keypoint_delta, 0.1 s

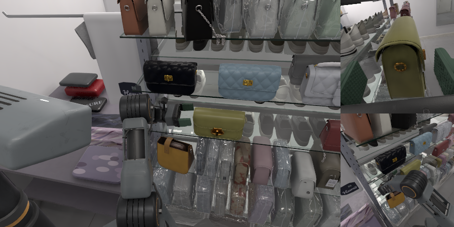R 27 680 797, 98 -12 -18, -18 0 -98, 94. Camera 781, -6 64 76, 100 9 0

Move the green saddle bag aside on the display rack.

R525506497501495492494495494
